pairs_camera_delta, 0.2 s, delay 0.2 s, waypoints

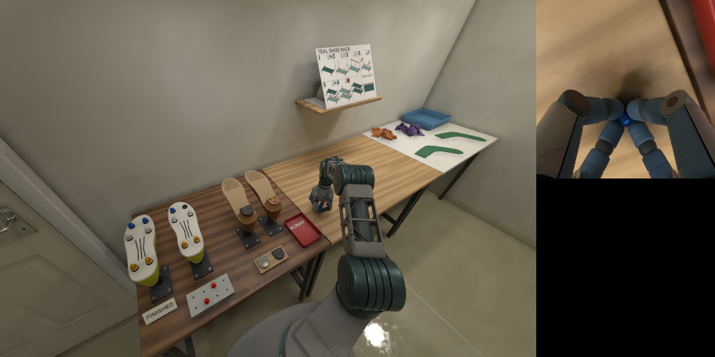R 268 157 1026, 0 77 64, -74 -43 52, 15, tips 0 -16 157, 15 0 156, 0 18 157, -16 0 156. Base. Camera 795, 0 -77 -64

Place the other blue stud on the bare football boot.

position x=+1 y=-1 z=-1 rotation rx=+0.1 ry=-0.3 rz=-0.3 grip=-14 thumb thumb_x=+0 thumb_y=+4 thumb_z=-2 index index_x=-4 index_y=+0 index_z=-2 middle middle_x=+0 middle_y=-7 middle_z=-4 ring ring_x=+5 ring_y=+0 ring_z=-3 | base forward=+0 left=+0 turn_left=+0.0
